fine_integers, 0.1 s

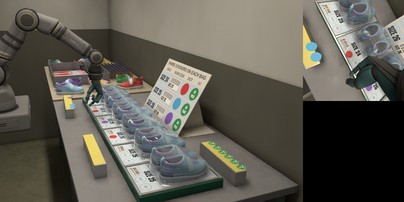R 438 -31 67, -61 -17 -77, 74 20 -64, 3, tips 13 28 105, 13 50 106, 5 36 63. Base. Camera 222 -1393 505, 34 89 -30, 93 -36 1
43757,-3085,6697,-15929,-20877,7537,305,1261,2777,10456,1302,5038,10559,530,3647,6253,0,0,0

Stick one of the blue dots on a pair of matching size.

42230,3826,6466,-15910,-18114,8672,328,1264,2747,10507,1279,5029,10556,526,3643,6303,4,12,1
